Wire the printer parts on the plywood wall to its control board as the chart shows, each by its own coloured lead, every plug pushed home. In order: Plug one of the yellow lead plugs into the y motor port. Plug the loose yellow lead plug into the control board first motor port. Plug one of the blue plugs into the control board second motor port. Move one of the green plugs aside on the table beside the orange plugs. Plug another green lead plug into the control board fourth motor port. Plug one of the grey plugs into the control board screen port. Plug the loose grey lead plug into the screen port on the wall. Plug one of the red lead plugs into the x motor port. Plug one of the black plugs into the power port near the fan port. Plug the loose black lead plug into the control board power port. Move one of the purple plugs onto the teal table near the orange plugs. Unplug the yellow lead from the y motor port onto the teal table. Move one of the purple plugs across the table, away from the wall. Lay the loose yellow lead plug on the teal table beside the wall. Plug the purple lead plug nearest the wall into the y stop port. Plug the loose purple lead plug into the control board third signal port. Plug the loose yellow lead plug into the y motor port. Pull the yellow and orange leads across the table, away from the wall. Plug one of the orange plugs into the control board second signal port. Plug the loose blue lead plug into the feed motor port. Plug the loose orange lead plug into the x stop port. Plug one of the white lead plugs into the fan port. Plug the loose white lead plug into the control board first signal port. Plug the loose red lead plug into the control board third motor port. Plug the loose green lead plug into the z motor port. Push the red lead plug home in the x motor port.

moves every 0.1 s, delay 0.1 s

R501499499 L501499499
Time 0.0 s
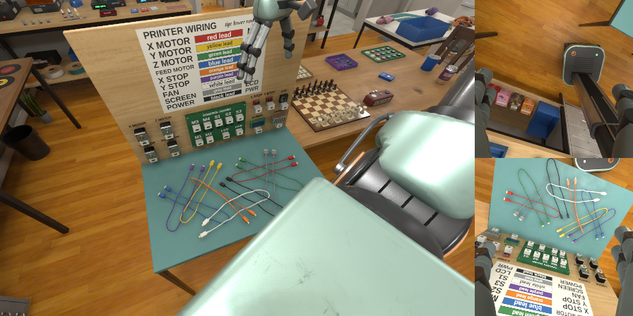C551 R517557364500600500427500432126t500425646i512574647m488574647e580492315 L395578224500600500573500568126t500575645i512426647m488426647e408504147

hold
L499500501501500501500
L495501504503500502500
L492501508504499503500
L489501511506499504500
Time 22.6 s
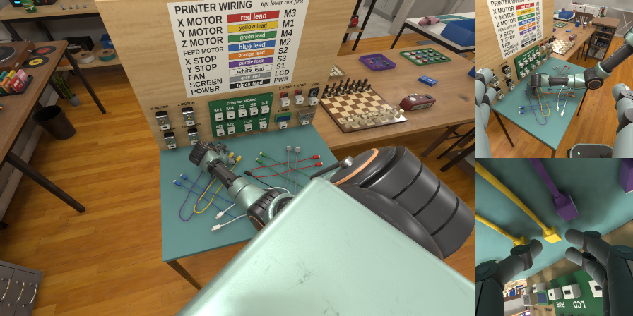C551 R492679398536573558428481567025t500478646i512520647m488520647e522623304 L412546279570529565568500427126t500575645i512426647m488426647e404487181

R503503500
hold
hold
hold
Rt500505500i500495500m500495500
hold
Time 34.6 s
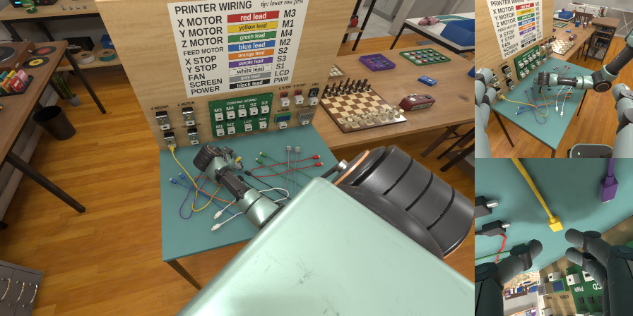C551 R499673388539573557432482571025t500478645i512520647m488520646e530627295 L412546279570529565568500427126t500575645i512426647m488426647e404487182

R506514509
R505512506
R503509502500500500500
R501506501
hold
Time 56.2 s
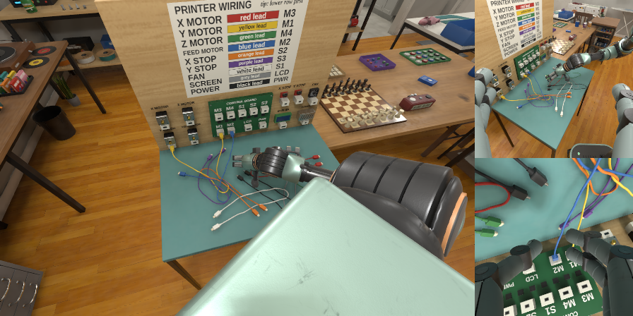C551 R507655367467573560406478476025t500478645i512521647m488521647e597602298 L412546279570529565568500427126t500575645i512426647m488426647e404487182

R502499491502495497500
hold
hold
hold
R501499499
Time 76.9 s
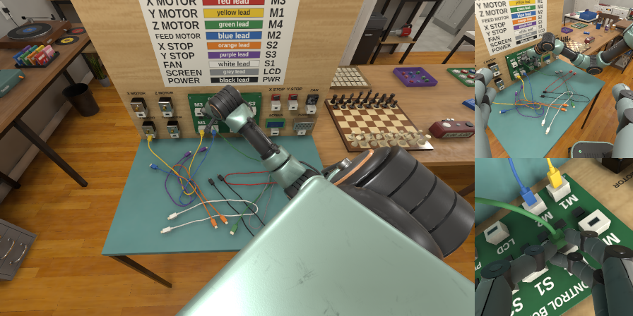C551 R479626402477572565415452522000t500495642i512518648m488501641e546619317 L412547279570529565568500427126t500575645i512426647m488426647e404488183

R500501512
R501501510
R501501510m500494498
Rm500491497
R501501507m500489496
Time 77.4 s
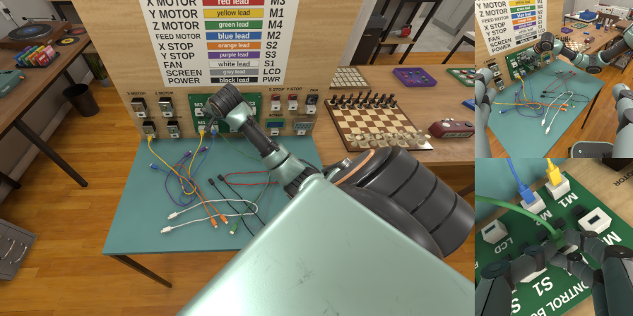C551 R479626404476572565415453522000t500495642i512518648m488501640e546618319 L411547279570529565568500427126t500575645i512426647m488426647e404488184

R501501503m500487494
Rm500493496
R501501503m500497498
hold
hold
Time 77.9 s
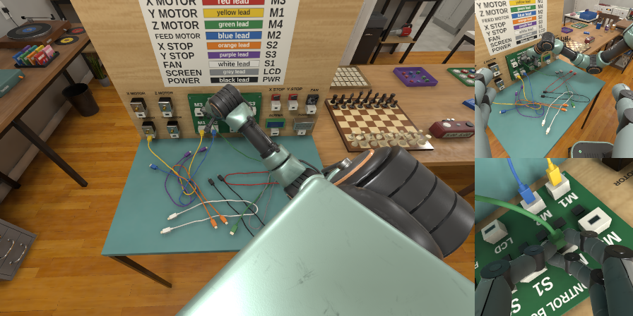C551 R479626403476572565415452522000t500495642i512518648m488499641e546619317 L412547279570529565568500427126t500575645i512426647m488426647e404488183

Rt500504496i500491496m500498498
Rt500487499i500511500
Rt500490496i500513499
Rt500489496i500515500
Rt500490501i500504501
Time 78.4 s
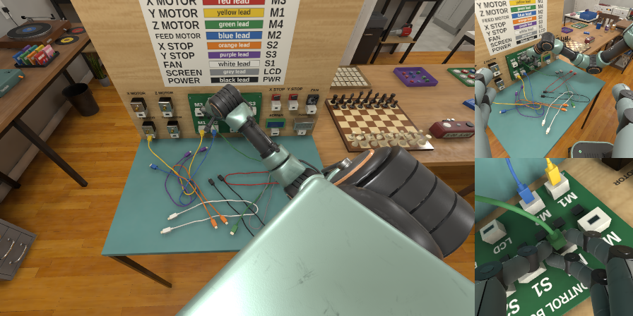C551 R479626403476572565415452522006t500487640i512524647m488497638e546618317 L412547279570529565568500427126t500575645i512426647m488426647e404487182

Rt500495503i500496501m500502502
Rt500498504i500493500m500503503
Ri500494500m500504504
Rt500501501m500504504
Ri500498500m500505504
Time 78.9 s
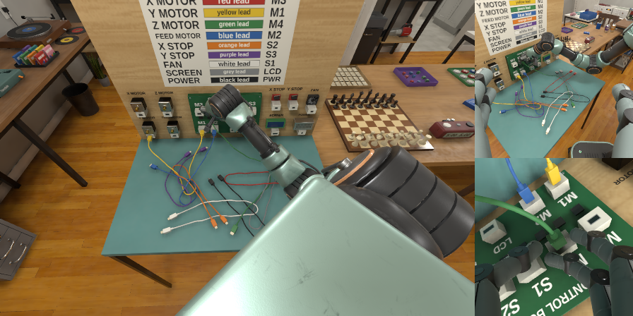C551 R479626403477572565415452522014t500479642i512525648m488497639e546618317 L412547279570529565568500427126t500575645i512426647m488426647e404488182

hold
Rm500506503
R501499500t500496503i500500499m500529508
R502493491m500534508
R505485481m500536507
R517481472500504497500m500523503
R532481468500508494500m500502500
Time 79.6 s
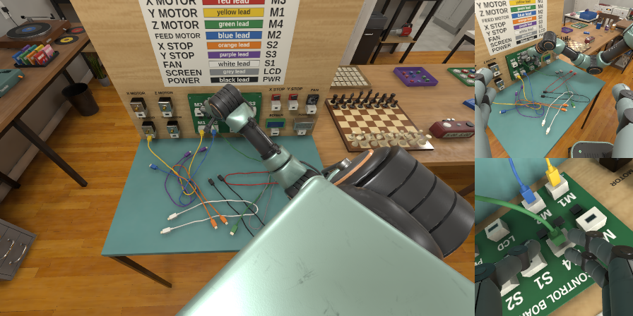C551 R480623399477572566415452522031t500476645i512523647m488525647e547619316 L412547279570529565568500427126t500575645i512426647m488426647e404487182

R545488470500510492500m500493499
R552500476500510492500
R553513480500510492500
R553523481500510493500
R548531482499509493500
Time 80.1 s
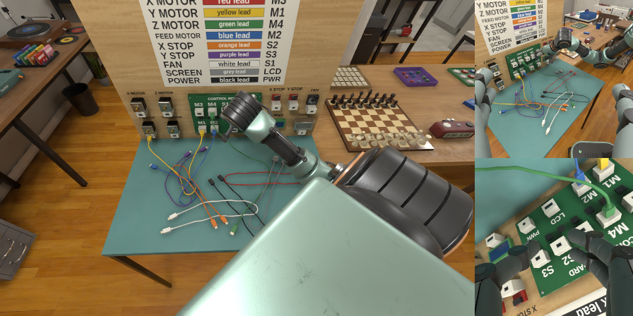C551 R502620385497573568414463535031t500476645i512523647m488525646e567615314 L412547279570529565568500427126t500575645i512426647m488426647e404488182

R546536483499509493500m500499500
R541540484499508494500
R538543485498508494500
R534544487498509494500
R530542489498509494500
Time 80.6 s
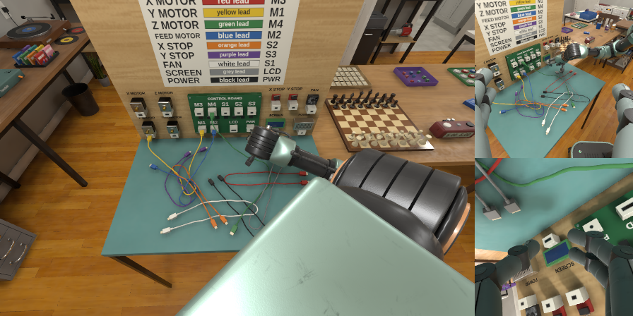C551 R525640377515574566417473549031t500476645i512523647m488524646e588607306 L412547279570529565568500427126t500575645i512426647m488426647e404488182

R522532491498508494500
R514520494498508494500
R506509497499505496500
R501502499500502498500
hold
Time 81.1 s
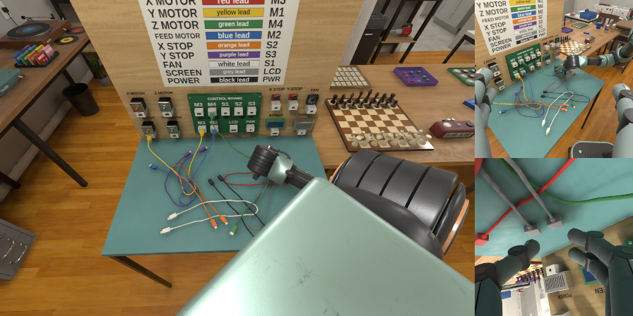C551 R536655373531573560422483561031t500476645i512523647m488524646e584614295 L412547279570529565568500427126t500575645i512426647m488426647e404487182

hold
R503504504
R504509510498499501500
R505513514495498502500
R506514515493497503500
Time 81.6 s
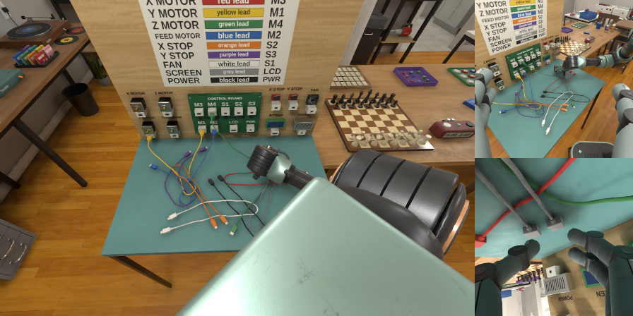C551 R536657375532574560422484561031t500476645i512523647m488524646e584614296 L412547279570529565568500427126t500575645i512426647m488426647e404487182

R505514512494497503500
R504512507496498502500
R503509503
R503505501
R502503500
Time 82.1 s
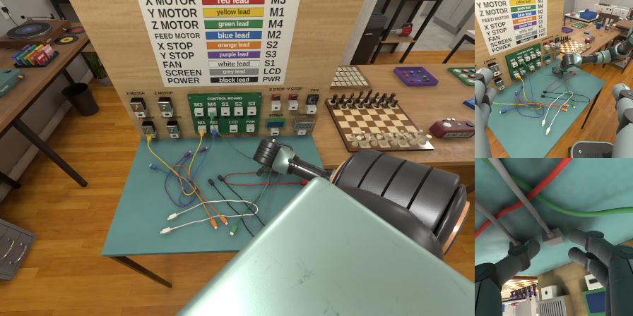C551 R538664380527580554421486559030t500476645i512523647m488524646e586610301 L412547279570529565568500427126t500575645i512426647m488426647e404487182

hold
R501499499
hold
Rt500504500i500495499m500497500
Rt500505500i500494499m500496500
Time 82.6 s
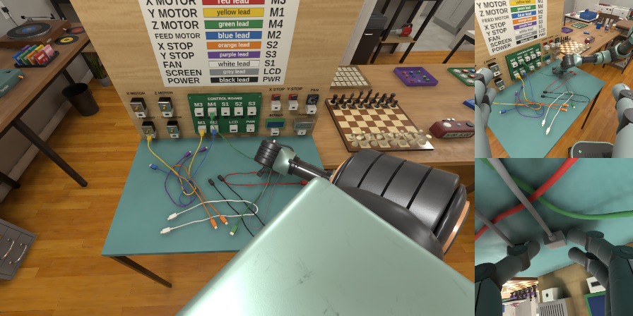C551 R539665380527580554421486559030t500476645i512523647m488524646e587610301 L412547279570529565568500427126t500575645i512426647m488426647e404487182

Rt500505500i500494500m500496500
Rt500505500i500496500m500496500
Rt500505500i500496500m500496500
Rt500505500i500495500m500496500
Rt500499500i500499500m500496500
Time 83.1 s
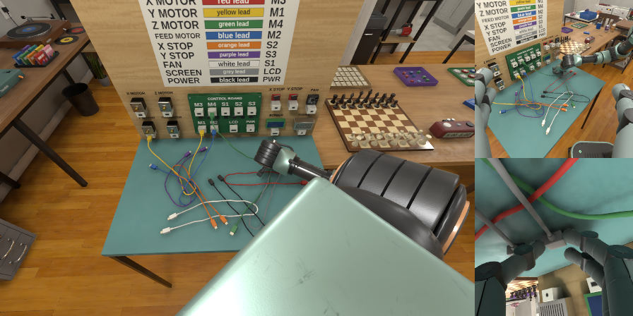C551 R539665380527580554421486559019t500482646i512518647m488518646e587610301 L412547279570529565568500427126t500575645i512426647m488426647e404487182

Rm500496501
Ri500500499m500496500
Rm500495500
Rm500494500
hold
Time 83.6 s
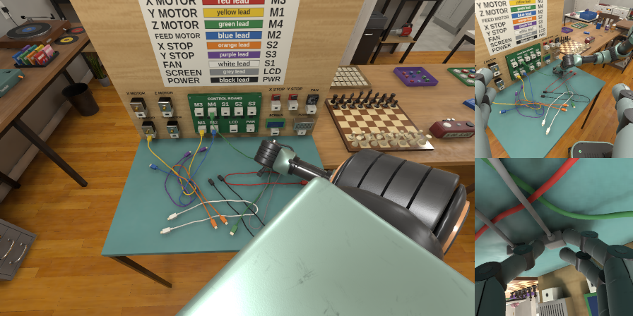C551 R539665380527580554421486559017t500481646i512518647m488513647e587610301 L412547279570529565568500427126t500575645i512426647m488426647e404487182

Rm500495500
Rm500494500
Rt500510497i500493498m500493497
Rt500516494i500488496m500490495
Rt500517493i500487495m500490494
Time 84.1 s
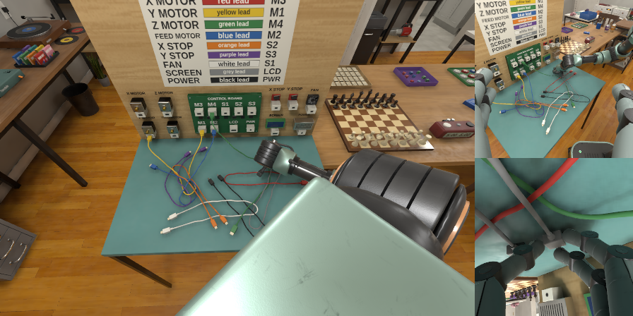C551 R539665380527579554421486559012t500482646i512517646m488506647e587610301 L412547279570529565568500427126t500575645i512426647m488426647e404487182

Rt500517492i500484494
Rt500518491i500479492
Rt500516492m500495497
Rt500511496i500482494m500498500
Rt500508497i500483494m500500501
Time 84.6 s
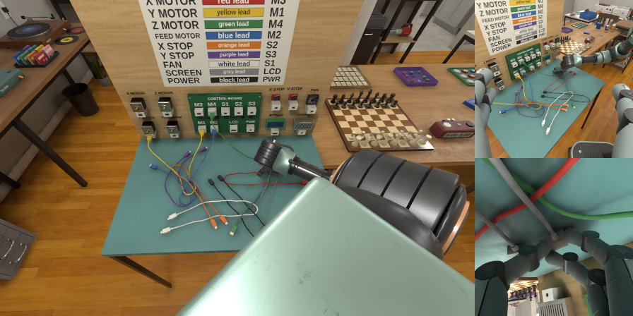C551 R539665380527580554421486559003t500488643i512519647m488497641e587610301 L412547279570529565568500427126t500575645i512426647m488426647e404487182

hold
hold
Rt500512495i500481493m500498499
Rt500515493i500479491m500496497
Rt500517492i500478491m500495497
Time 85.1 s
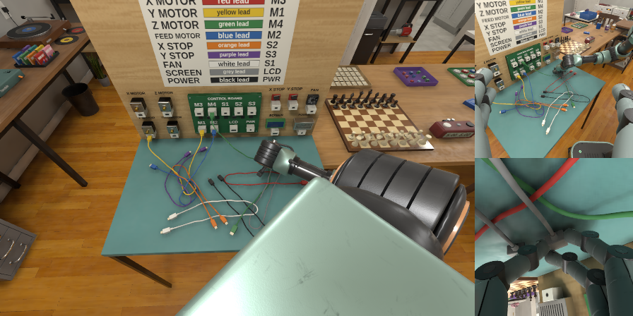C551 R539665380527580554421486559004t500487644i512518647m488497642e587610301 L412547279570529565568500427126t500575645i512426647m488426647e404487182

Rt500512495i500481493m500498499
Rt500509497i500483494m500501501
Rt500507500i500491500m500502498
Rt500519492i500480492
hold
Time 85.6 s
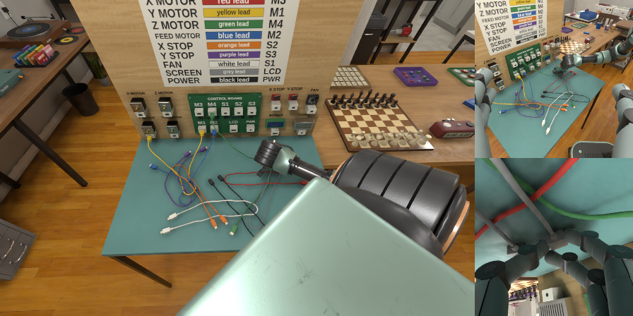C551 R539665380527579554421486559004t500486646i512519648m488497641e587610301 L412547279570529565568500427126t500575645i512426647m488426647e404487182

Rt500518492
hold
Rt500516493i500478491
hold
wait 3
R500486498500499500500
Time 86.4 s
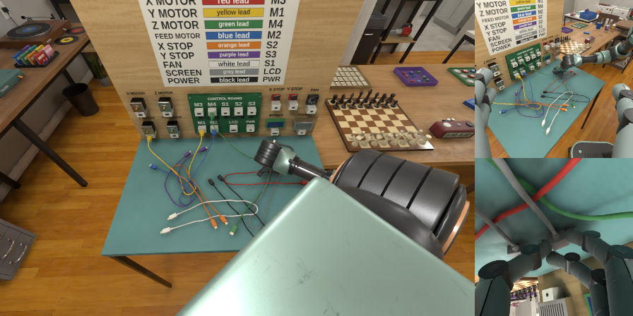C551 R539665380527580554421486559003t500489645i512520648m488498640e587610301 L412547279570529565568500427126t500575645i512426647m488426647e404487182

R496473495501497501500
R484468484502492502500
R471470476502486503500
R460472489503483504500
R455474511503482505500
